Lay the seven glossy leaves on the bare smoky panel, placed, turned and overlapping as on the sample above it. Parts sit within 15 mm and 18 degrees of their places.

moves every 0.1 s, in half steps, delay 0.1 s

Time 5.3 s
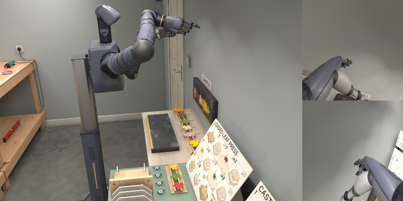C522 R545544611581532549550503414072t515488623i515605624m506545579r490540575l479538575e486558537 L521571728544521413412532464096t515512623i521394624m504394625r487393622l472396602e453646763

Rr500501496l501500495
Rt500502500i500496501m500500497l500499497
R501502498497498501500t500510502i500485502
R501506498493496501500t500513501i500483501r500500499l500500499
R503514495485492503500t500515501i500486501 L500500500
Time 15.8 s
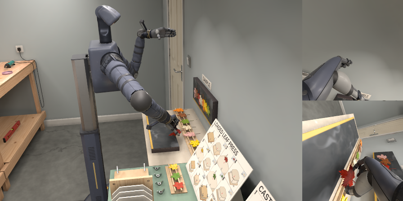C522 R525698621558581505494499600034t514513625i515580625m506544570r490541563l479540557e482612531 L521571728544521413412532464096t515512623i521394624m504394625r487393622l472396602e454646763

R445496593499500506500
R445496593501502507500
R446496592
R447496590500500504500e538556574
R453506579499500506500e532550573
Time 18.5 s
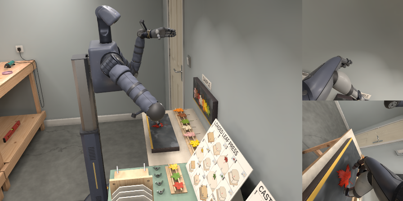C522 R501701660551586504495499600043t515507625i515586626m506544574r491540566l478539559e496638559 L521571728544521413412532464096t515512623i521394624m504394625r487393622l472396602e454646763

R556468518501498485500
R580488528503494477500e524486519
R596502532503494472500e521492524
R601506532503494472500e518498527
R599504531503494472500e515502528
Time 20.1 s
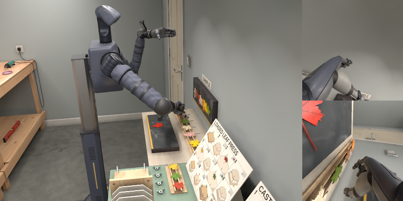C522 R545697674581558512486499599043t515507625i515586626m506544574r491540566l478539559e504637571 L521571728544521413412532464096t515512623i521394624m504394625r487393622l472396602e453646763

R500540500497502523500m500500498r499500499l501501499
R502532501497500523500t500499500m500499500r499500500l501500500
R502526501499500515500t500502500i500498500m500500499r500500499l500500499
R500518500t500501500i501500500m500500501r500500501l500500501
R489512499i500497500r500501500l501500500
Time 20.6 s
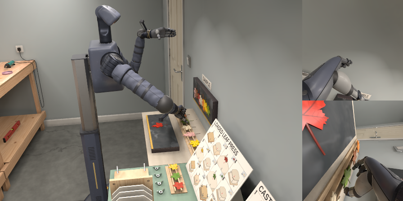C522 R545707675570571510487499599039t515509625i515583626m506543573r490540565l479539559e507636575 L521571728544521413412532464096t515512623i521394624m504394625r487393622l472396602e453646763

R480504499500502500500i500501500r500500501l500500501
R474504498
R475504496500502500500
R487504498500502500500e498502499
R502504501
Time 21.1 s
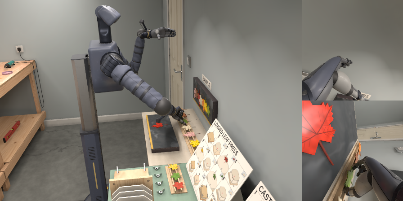C522 R540708674570571509489499599039t515509625i515583626m506544574r490540566l478539560e504638574 L521571728544521413412532464096t515512623i521394624m504394625r487393622l472396602e453646763

R506504501
R504504500
hold
hold
hold
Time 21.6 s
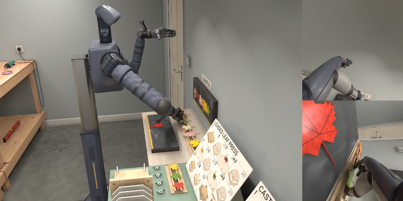C522 R541709674570571509489499599039t515509625i515583626m506544574r490540566l478539560e505638575 L521571728544521413412532464096t515512623i521394624m504394625r487393622l472396602e454646763

Rt500504500i500495500
hold
Rt500499500i500499500
Rt500502500i500498500m500500499r500500499l501500499
Rm500500498r500501498l501500498
Rm500500497
Rt501503500r500501498l500501498
Rr500500498
R500496500m500500499
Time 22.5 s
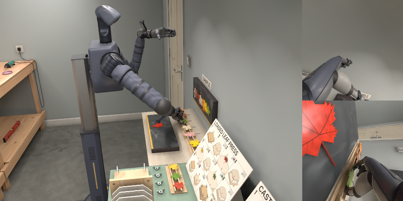C522 R541709674570571509489499599037t515510625i515582626m506544571r490541564l479539558e505638575 L521571728544521413412532464096t515512623i521394624m504394625r487393622l472396602e454646763

R500490500t500503500
R498480499
R498472499i501497500
R500466500
R501462498
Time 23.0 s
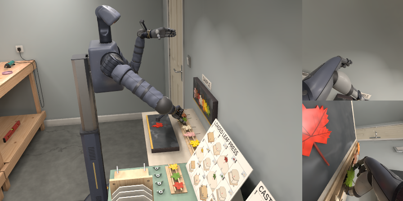C522 R541704674570571509489499599036t515511625i515581626m506544570r490541563l479540557e507635573 L521571728544521413412532464096t515512623i521394624m504394625r487393622l472396602e454646763

R500470500
hold
R500498500
hold
hold
R489498478500496500500
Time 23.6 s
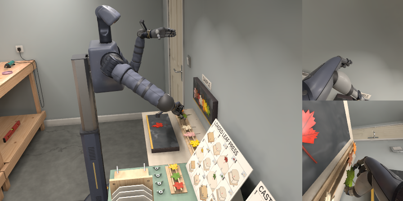C522 R541699674570571509489499599036t515511625i516581626m506544570r490541563l479540557e508632573 L521571728544521413412532464096t515512623i521394624m504394625r487393622l472396602e454646763

R475496456499490502500
R464496434499484502500
R458496420498480504500
R454496411498478504500
R454494411498478504500
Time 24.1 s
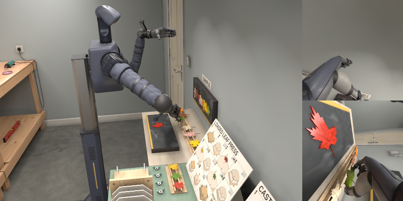C522 R534699661567572515478500598036t515511625i516581626m506544570r490541563l479540557e504627559 L521571728544521412412532464096t515512623i521394624m504394625r487393622l472396602e454646763

R453496413498478504500
R453496413498480504500
R453496413498480504500
R453496413498478504500
R453496413498478504500
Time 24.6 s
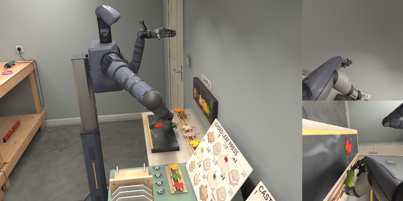C522 R519697635560575528457500590036t515511625i516581626m506544570r490541563l479540557e489612535 L521571728544521412412532464096t515512623i521394624m504394625r487393622l472396602e453646763

R455496412497478505500
R456500415497480505500
R460506421498482504500
R467520438498486504500
R477532457499490502500
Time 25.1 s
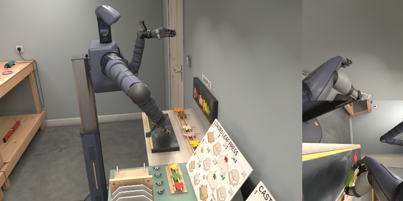C522 R507697615552577537442500582036t515511625i516581626m506544570r490541563l479540557e478601527 L521571728544521412412532464096t515512623i521394624m504394625r487393622l472396602e454646763

R488536476
R497532489499498502500
R501518498
Rt501503500i499498500
hold
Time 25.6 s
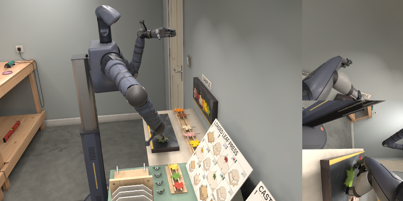C522 R504704608549578540438499579036t515511625i516581626m506544570r490541563l479540557e477604526 L521571728544521413412532464096t515512623i521394624m504394625r487393622l472396602e454646763

hold
Rt500501500i500499500
Rt499500500i501500500
Rt500498500i501501500
Rt500497500i501503500
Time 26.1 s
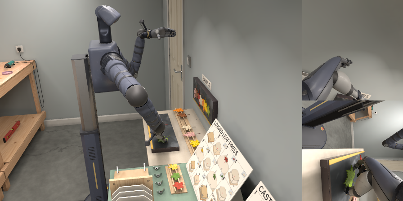C522 R504704608549578539438499579037t515511625i515582626m506544570r490541563l479540557e477604526 L521571728544521413412532464096t515512623i521394624m504394625r487393622l472396602e454646763

Rt500495500i500504500
Ri500505500m500500501r500500501l500500501
Rm500500502r500500502
Rm500500503l500500502
Rr500500502
Rm500500502
R498492499l500499501
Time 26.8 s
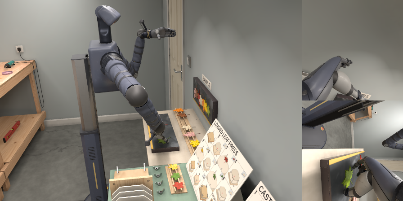C522 R504704608549578539438499579045t515506625i515587626m506544573r490541565l478540559e477604526 L521571728544521413412532464096t515512623i521394624m504394625r487393622l472396602e454646763

R500478500r500500501
R509466505499504497500
R523456512497508496500
R542460524495516497500l501500500
R563472535491524495500
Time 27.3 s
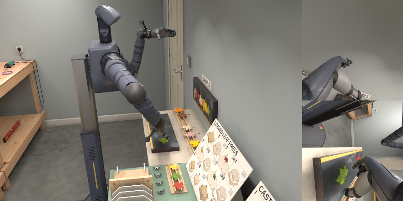C522 R508696610552577536442501581045t515506625i515587626m506544574r490540566l478539560e477599526 L521571728544521413412532464096t515512623i521394624m504394625r487393622l472396602e454646763

R576484541488528494500
R581488544486530493500
R571492537489526490500
R553500527499520488500
R539504520506518488500e504538509
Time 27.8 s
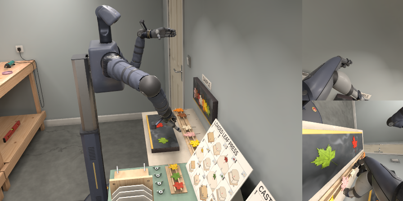C522 R528693620564576514464513592045t515506625i515587626m506544574r490540566l479539560e493598535 L521571728544521413412532464096t515512623i521394624m504394625r487393622l472396602e454646763

R535506516509518487500
R536508517510516485500
R537512519512516486500
R537512519512516486500
R536512518514516485500
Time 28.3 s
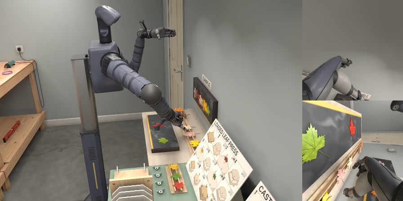C522 R538694624573567510480508598045t515506625i515587626m506544574r490540566l479539560e492608536 L521571728544521413412532464096t515512623i521394624m504394625r487393622l472396602e454646764

R536510517514516485500
R536510517511516488500
R528506515507512490500
hold
hold
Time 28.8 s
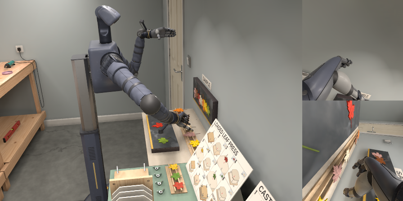C522 R548697629582557505494499600045t515506625i515587626m506544574r490540566l479539560e491621540 L521571728544521413412532464096t515512623i521394624m504394625r487393622l472396602e454646764

hold
R498500499
R500500500
R502502501t500502500i500497500
R502510501500500504500t500503500i500496500
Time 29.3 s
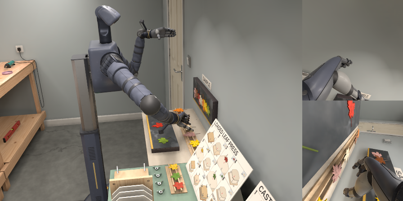C522 R548697629582557505495499600045t515506625i515587626m506544574r490540566l479539560e491621540 L521571728544521413412532464096t515512623i521394624m504394625r487393622l472396602e454646764

R502520501499500511500
R504524502499500511500t500503500i500496500
R504524502499500511500t500503500
R503528499499500515500i500497500
R503528499498500517500t500503500
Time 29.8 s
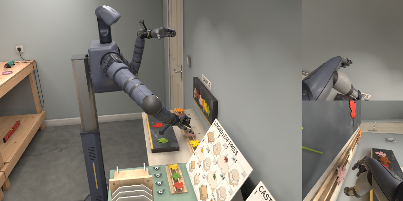C522 R548703629577564505495499600037t515510625i515581626m506544574r490540566l479539560e493622543 L521571728544521413412532464096t515512623i521394624m504394625r487393622l472396602e454646764

R503524499499500511500t500501500i500498500
R498520499500500504500t500502500i500497500m500500498r500500498l500500499e505504507
R489514499t500500499i500499500m500500501r499500500l500499500e502504505
R483508498500498500500t501502500i500501500m500500501l500500501e495502497
R477506497m500500501r500500501l500500501e490504493
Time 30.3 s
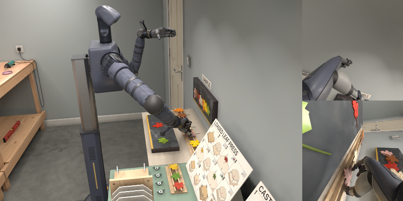C522 R548708629572569504495499600034t514512624i515579626m506544574r490540565l479539559e494623544 L521571728544521413412532464096t515512623i521394624m504394625r487393622l472396602e453646763

R477506497499498502500e490504493
Re495502497
R503502499
R504504500
R503504499
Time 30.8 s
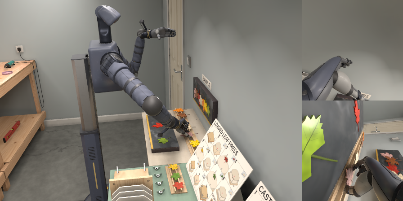C522 R545709628572570505493499600033t515514625i515580626m506544574r490540566l479539560e493623544 L521571728544521413412532464096t515512623i521394624m504394625r487393622l472396602e453646763

R502504501
hold
hold
hold
Rt500505500i500495500
hold
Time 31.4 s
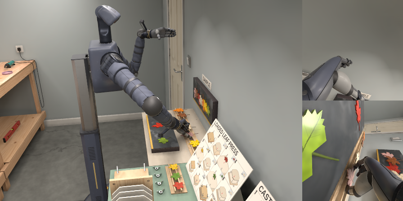C522 R545710629572570505493500600033t515514625i515580626m506544574r490540566l479539560e493624544 L521571728544521413412532464096t515512623i521394624m504394625r487393622l472396602e453646763

Ri499499500
Rt501502499i500498499m500500499r500500499l500500499
Rm500500498r500500498l500500498
Ri501496500m500500497r500500497
Rl501501498
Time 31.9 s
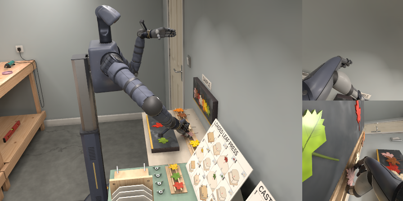C522 R545710629572570505493499600031t515515624i515578625m506544573r490540565l478539559e493624544 L521571728544521413412532464096t515512623i521394624m504394625r487393622l472396602e453646763

hold
R498494499
R498488499
R500480500
R500472500
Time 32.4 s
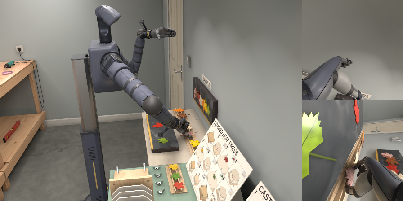C522 R545707629572570505493499600031t515515624i516577626m506544571r490540563l479540557e493622543 L521571728544521413412532464096t515512623i521394624m504394625r487393622l472396602e453646763

R503464499
R500462500
R500470500
hold
R500498500
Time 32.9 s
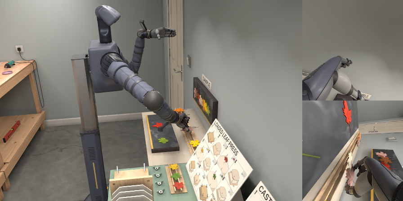C522 R545699628572569505493500600031t515515624i516577626m506544571r490540563l479540557e494616541 L521571728544521413412532464096t515512623i521394624m504394625r487393622l472396602e453646763

hold
Rt499503500i500499499m500500499r500500499l500500499
R492500512500502500500
R476498528500506500500
R462496548501512498500e523516530
R448496566501516498500i500497500e530526542
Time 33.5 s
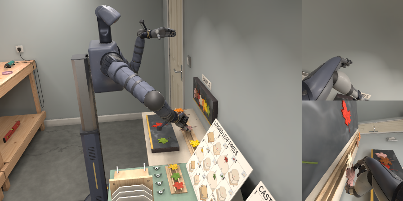C522 R542699632572569503497499600029t514516624i516577625m506544570r490540562l479540556e497618545 L521571728544521413412532464096t515512623i521394624m504394625r487393622l472396602e453646763

R439496574498518499500t501502500
R436496577498520499500i500498500
R436496577501520498500t501502500i500498500
R436496577501520498500t500504500i499496500m500500504r500500504l500499503e513564583
R436494577498520499500
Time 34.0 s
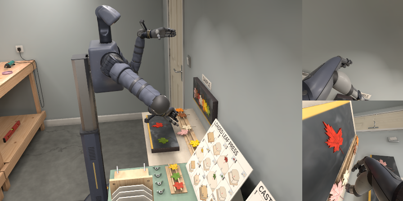C522 R527698650572569492512499599026t515518624i516574625m506544570r490540562l479540556e502630558 L521571728544521413412532464096t515512623i521394624m504394625r487393622l472396602e454646763

R437496578498520499500t500503500i500497500
R456498554t500503500i500497500
R483498520501504498500t500503500i500497500
Rt500503500i500497500
Rt500503500i500497500
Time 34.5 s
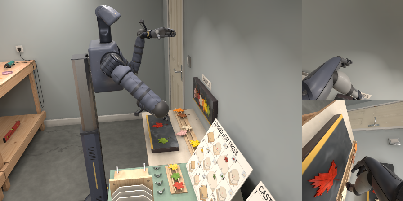C522 R514697666571568482526499597018t515524624i515570625m506543574r490540566l479539559e501643577 L521571728544521413412532464096t515512623i521394624m504394625r487393622l472396602e453646763

Rt500503500i500497500
Rt500503500i500497500
Rt500503500i500497500
Rt500503500i500496500
Rt500503500
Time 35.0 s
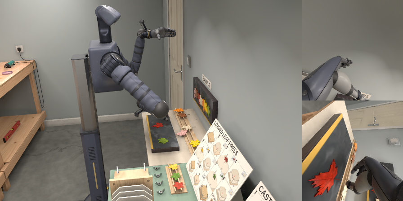C522 R514697666571568482525499597012t515527624i515566625m506544574r490540566l479539559e501643577 L521571728544521413412532464096t515512623i521394624m504394625r487393622l472396602e453646763

Rt500503500i500496500
Rt499503500i500496500
Rt499503500i500496500
Rt499503500i500496500
Rt500503500i500496500
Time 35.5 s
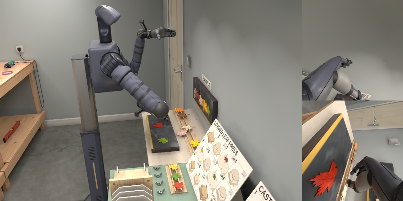C522 R514697665571568482525499597005t515532624i516560625m506544574r490540566l479539559e502643577 L521571728544521413412532464096t515512623i521394624m504394625r487393622l472396602e453646763

Rt500504500i500496500
Ri500496500
Rt500504500i500496500
Rt500504500i500495500
Rt500504500i501496500
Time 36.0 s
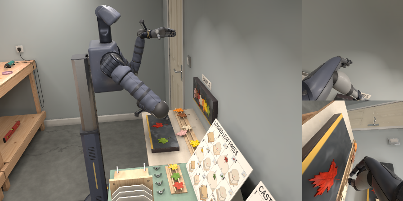C522 R514697665571568482525499597000t515537624i516555626m506544574r490540566l479539559e502643577 L521571728544521413412532464096t515512623i521394624m504394625r487393622l472396602e453646763

R505500491500496500500t500492500i499510499
R515502472499488502500t500482500i498522500
R526502453498478504500t500475500i498527499
R534504439498472504500i499519500
R537504432495468504500e504424414
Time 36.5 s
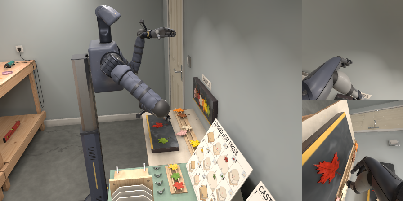C522 R517698660572569488517500599019t515524624i515571626m506544574r490540566l479539559e502638569 L521571728544521412412532464096t515512623i521394624m504394625r487393622l472396602e453646763

R538502430495466504500e496420419
R538502430497468505500t500499500e487426426
R537504432497468505500e482434434
R534504439498472504500e481448450
R526502453498478504500e483466467
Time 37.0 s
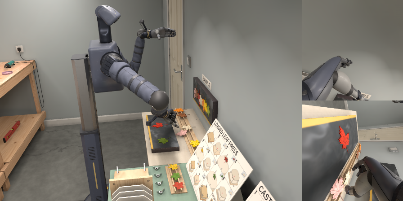C522 R529699640570571509483504599033t515513624i515580626m506544574r490540566l479539559e499616546 L521571728544521413412532464096t515512623i521394624m504394625r487393622l472396602e453646763

R517502471498486504500e489480481
R506500488499494502500
R501500498
hold
hold
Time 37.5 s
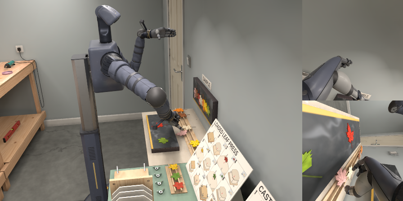C522 R532699635567573514475504597033t515513624i515580626m506544574r490540566l479539559e497613543 L521571728544521413412532464096t515512623i521394624m504394625r487393622l472396602e453646763

R501518503499500506500
R502538505497500510500
R503542504497500510500
R502536501
R503526499
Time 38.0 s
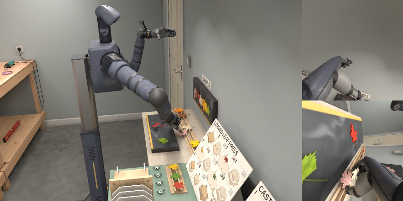C522 R532707636563577513474504597033t515513624i515580626m506544574r490540566l479539559e499617546 L521571728544521413412532464096t515512623i521394624m504394625r487393622l472396602e453646763

R504520500499500502500
R504514502
R504510502500500500500
R503506499
hold
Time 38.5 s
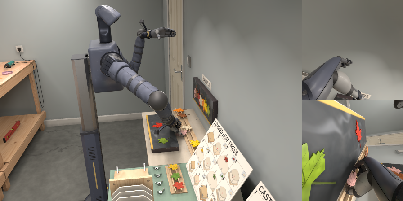C522 R533711636562577513474504597033t515513624i515580626m506544574r490540566l479539559e499620548 L521571728544521413412532464096t515512623i521394624m504394625r487393622l472396602e453646763

hold
R500500500
hold
hold
Rt500505500i500495500
hold
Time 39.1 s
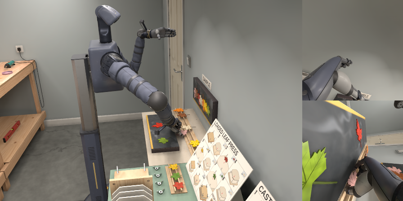C522 R533712636562577513474504597032t515514624i515579626m506544574r490540566l479539559e499620548 L521571728544521413412532464096t515512623i521394624m504394625r487393622l472396602e453646763

Rt500505500i500495500
Rt500504500i500494500
Rt500504500i500494500
Rt500499500i500498500
Rt500502499i500497499m500500499r500500499l500500499
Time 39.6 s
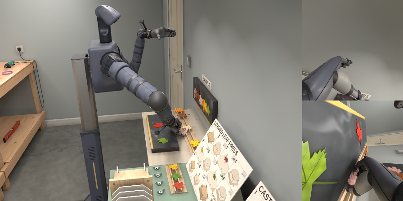C522 R533712636562577513474504597025t515518625i515573626m506544574r490540566l479539559e499620548 L521571728544521413412532464096t515512623i521394624m504394625r487393622l472396602e453646763

Rm500500498r500500498
Rt500505499i500496499m500500497r500500497l500501498
hold
Rt500504500m500500498
Rl501500499
R500496500
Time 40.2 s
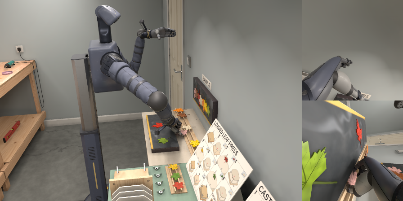C522 R533712636562577513474504597025t515518624i515573625m506544571r490540563l478540557e499620548 L521571728544521413412532464096t515512623i521394624m504394625r487393622l472396602e453646763

R500488500
R500480500
R500472500
R500464500
R499460502
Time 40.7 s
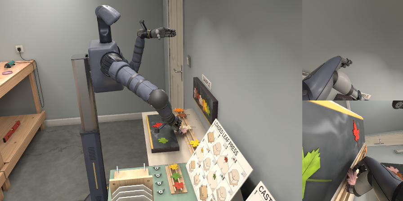C522 R533706636562577513474504597025t515518624i515573625m506544570r490540563l479540557e500615546 L521571728544521413412532464096t515512623i521394624m504394625r487393622l472396602e453646763

R498468499
R498484499
R500496500
hold
hold
R485498520501502503500
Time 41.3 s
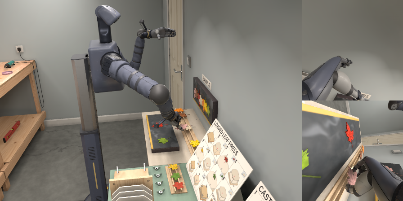C522 R533701636562577513474504597025t515518624i515573625m506544570r490540563l479540557e501611546 L521571728544521413412532464096t515512623i521394624m504394625r487393622l472396602e453646763

R467496542
R452494558500504504500e533508542
R445494568501504507500
R442492574501504507500
R442492574501504507500
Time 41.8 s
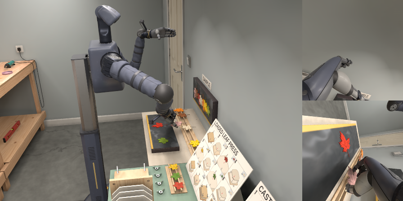C522 R522700650559580512477502597025t515518624i515573625m506544570r490540563l479540557e509615557 L521571728544521413412532464096t515512623i521394624m504394625r487393622l472396602e453646763

R440492573501504507500
R440494573501504507500e524530571
R442492574501504507500e520532575
R442492574501506507500e513536576
R443494572501506507500e507538578
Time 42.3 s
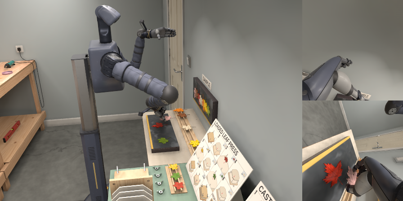C522 R506698670554584510481500598025t515518624i515573625m506544570r490540563l479540557e514624577 L521571728544521413412532464096t515512623i521394624m504394625r487393622l472396602e453646763

R445498568502504505500e501538577
R453510557502502505500
R465522543
R478530525
R490530511500502500500
